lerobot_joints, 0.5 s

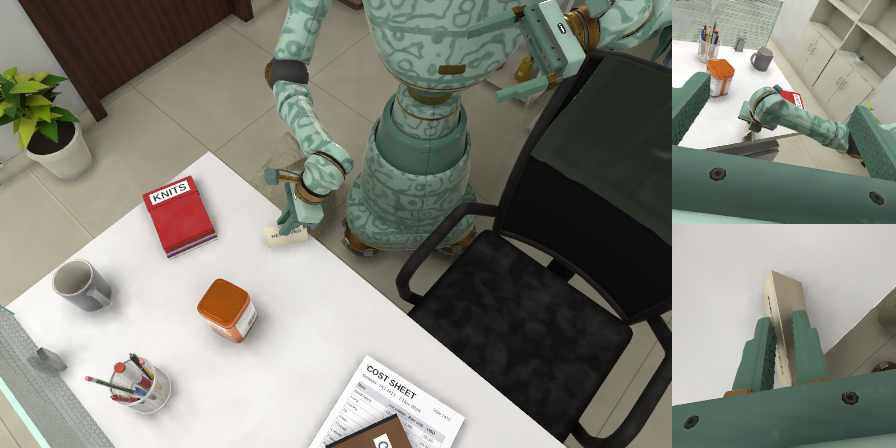R joints 20 25 -19 97 44 -131 140, 451 -382 49, 11 -50 -86, -98 -20 -1, 15. L joints 113 46 -106 129 4 -3 -75, 407 -28 441, 21 -96 -18, -95 -24 18, 110. Torso joints 349. Camera 986 -267 977, -50 0 -87, 3 100 -2
{"right_j1.pos": 19.8, "right_j2.pos": 24.8, "right_j3.pos": -18.6, "right_j4.pos": 97.3, "right_j5.pos": 44.2, "right_j6.pos": -131.0, "right_j7.pos": 139.6, "right_grip.pos": 14, "left_j1.pos": 112.9, "left_j2.pos": 46.1, "left_j3.pos": -106.3, "left_j4.pos": 129.1, "left_j5.pos": 3.6, "left_j6.pos": -3.4, "left_j7.pos": -74.6, "left_grip.pos": 100, "t1.pos": 348.6}

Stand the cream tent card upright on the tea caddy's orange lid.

{"right_j1.pos": 24.9, "right_j2.pos": 31.6, "right_j3.pos": -12.7, "right_j4.pos": 107.5, "right_j5.pos": 58.6, "right_j6.pos": -139.0, "right_j7.pos": 124.8, "right_grip.pos": 10, "left_j1.pos": 112.9, "left_j2.pos": 46.1, "left_j3.pos": -106.3, "left_j4.pos": 129.0, "left_j5.pos": 3.6, "left_j6.pos": -3.3, "left_j7.pos": -74.6, "left_grip.pos": 100, "t1.pos": 348.4}
